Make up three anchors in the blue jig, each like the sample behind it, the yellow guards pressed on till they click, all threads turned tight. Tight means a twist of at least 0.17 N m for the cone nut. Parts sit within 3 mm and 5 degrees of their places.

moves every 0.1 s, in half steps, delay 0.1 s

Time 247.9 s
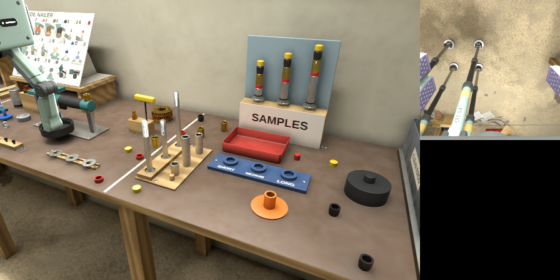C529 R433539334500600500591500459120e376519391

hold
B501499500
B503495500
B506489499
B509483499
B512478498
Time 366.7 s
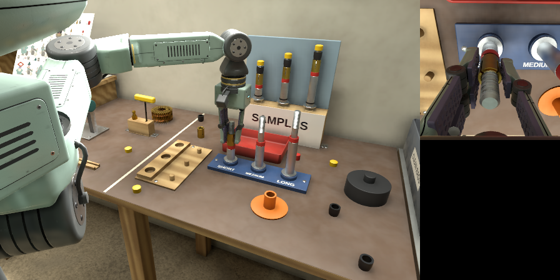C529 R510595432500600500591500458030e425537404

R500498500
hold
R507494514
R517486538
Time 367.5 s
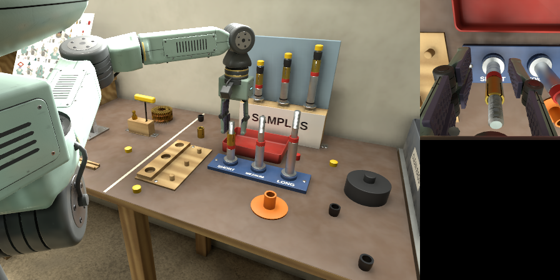C529 R512592446500600499591500459042e433538405

R437516588503490500500
R430520584503488500500
R428522583501488498500
R429522582500488500500
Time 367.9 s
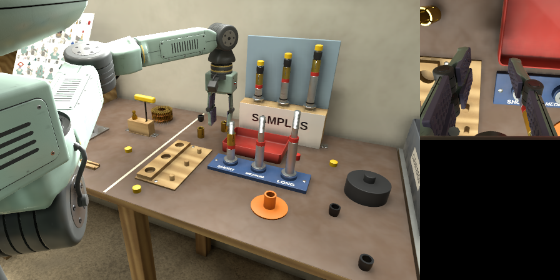C529 R500595463500600500594500467042e431542406

R435518576502490501500
R449516559502492501500
R466510539503494500500
R484504518
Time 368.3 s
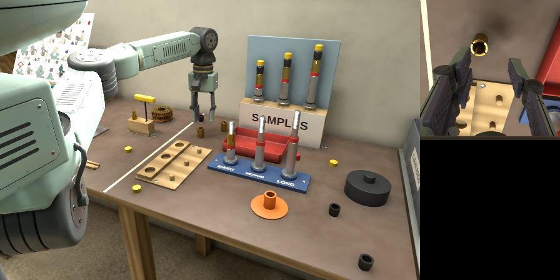C529 R488599478500600499596500473042e432545407

hold
hold
hold
hold
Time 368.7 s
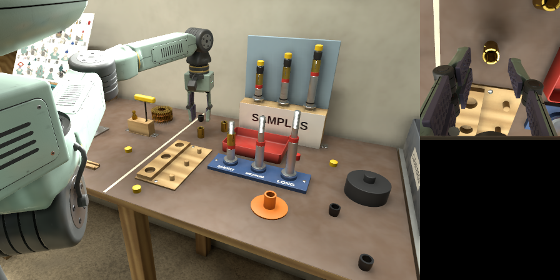C529 R487599479500600500596500474042e432545407

R501530498
R503560497
R501572498
R500558500
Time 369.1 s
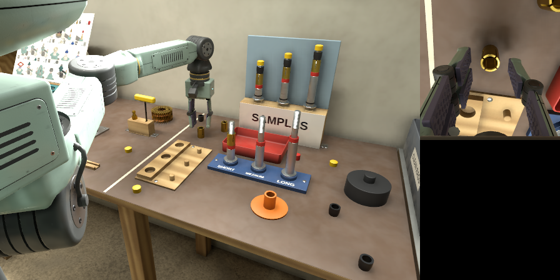C529 R487608479500600500596500473042e431550408

R500532500
R500512500
hold
hold
R500500500499500502460
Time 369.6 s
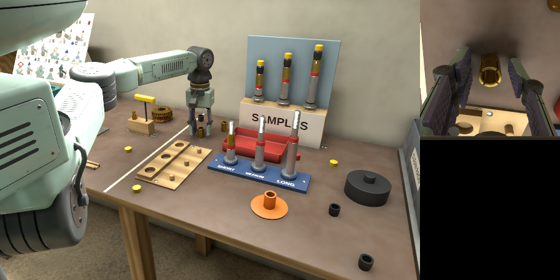C529 R487612478500600500596500474042e430552408

R500500500499500502460
R501500498500500500460
hold
hold
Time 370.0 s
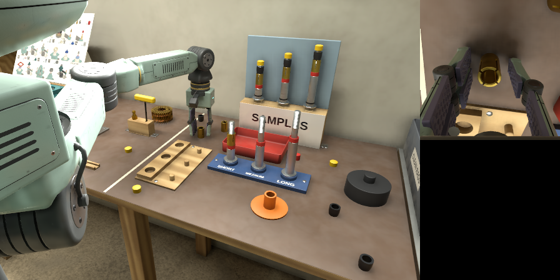C529 R487613478500600500596500474042e431552408

hold
hold
R500500500500500500463
hold
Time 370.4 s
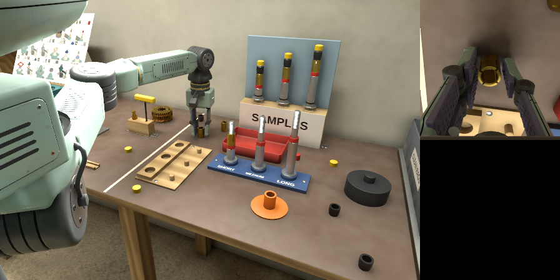C529 R487612478500600500596500474023e431552408

hold
hold
hold
R500486500
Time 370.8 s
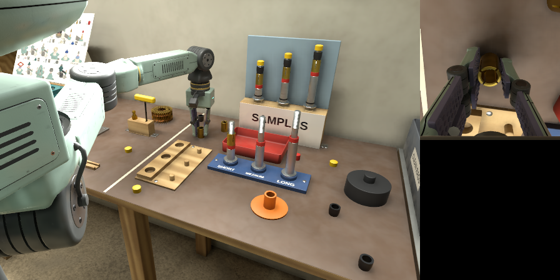C529 R487612478500600500596500474022e431552408

R503458497
R512432486
R523418470500502500500
R536422452499506502500
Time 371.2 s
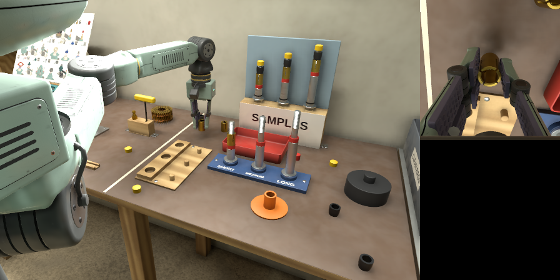C529 R489601475500600500596500473022e431546407

R548432438499508502500
R556440429498508499500
R556448427498506499500
R557450425498504499500
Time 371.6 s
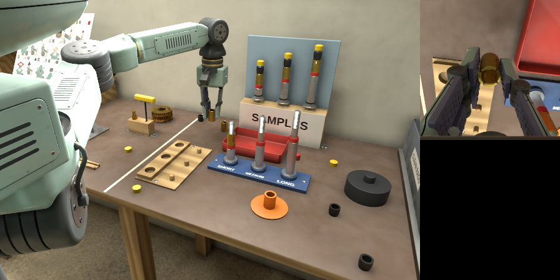C529 R500588462500600500595500468022e430538405

R557452425500506500500
R558452423499506502500
R558452423497506500500
R558454426498506499500
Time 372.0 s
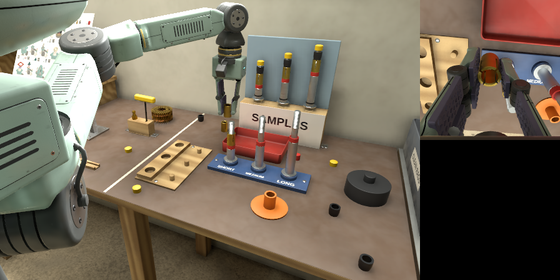C529 R511578446499600500594501465022e434532404

R558452426498508499500
R558452423500506500500
R560456422500506500500e540466487
R553466430500506500500
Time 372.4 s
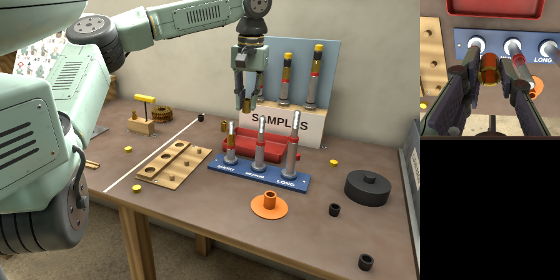C529 R523569431500600500592501461022e440526401

R544476443498506499500
R529486464498504499500
hold
R503498497
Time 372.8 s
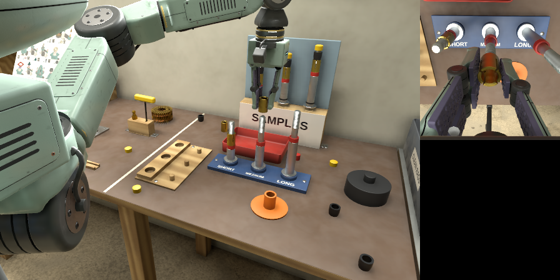C529 R530565422500600500591500458022e445524400

hold
hold
R500516500
R499530502
R499542502
